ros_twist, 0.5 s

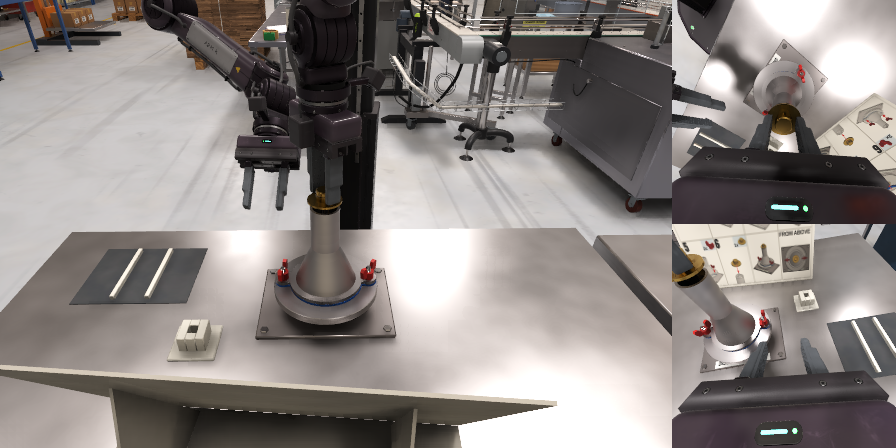R 447 -84 918, 76 6 -64, 8 -100 0, 47. L 535 42 1000, 0 0 -100, 74 67 0, 33. Base. Camera 1079 142 1296, -83 -13 -54, -15 99 0

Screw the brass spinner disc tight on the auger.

right_twist: {linear: {x: 0.000, y: 0.000, z: 0.000}, angular: {x: 0.00, y: 0.00, z: 0.00}}
right_gripper: {position: 0.047}
left_twist: {linear: {x: -0.001, y: 0.000, z: 0.000}, angular: {x: 0.01, y: 0.00, z: 2.06}}
left_gripper: {position: 0.033}
cmd_vel: {linear: {x: 0.000, y: 0.000}, angular: {z: 0.000}}
